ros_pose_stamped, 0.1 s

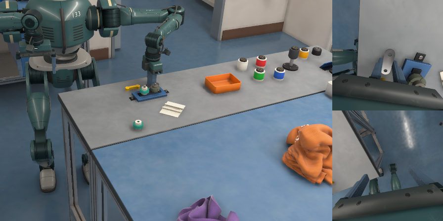R 397 -128 163, 0 0 -100, 0 -100 0, 110. L 308 360 12, 0 0 -100, 98 18 0, 26. Base. Camera 1921 -154 954, -79 29 -54, 30 95 7
right_pose: {position: {x: 0.3965, y: -0.1276, z: 0.1633}, orientation: {x: -1.000, y: 0.000, z: 0.000, w: 0.000}}
right_gripper: {position: 0.1100}
left_pose: {position: {x: 0.3081, y: 0.3595, z: 0.0120}, orientation: {x: -0.642, y: -0.767, z: 0.000, w: 0.000}}
left_gripper: {position: 0.0259}
base: {forward: 0.0000, left: 0.0000, turn_left: 0.000}

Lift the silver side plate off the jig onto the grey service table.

right_pose: {position: {x: 0.3966, y: -0.1275, z: 0.1633}, orientation: {x: -1.000, y: 0.000, z: 0.000, w: 0.000}}
left_pose: {position: {x: 0.3080, y: 0.3594, z: 0.0111}, orientation: {x: -0.642, y: -0.767, z: -0.001, w: 0.000}}
left_gripper: {position: 0.0369}
base: {forward: 0.0001, left: 0.0000, turn_left: 0.000}
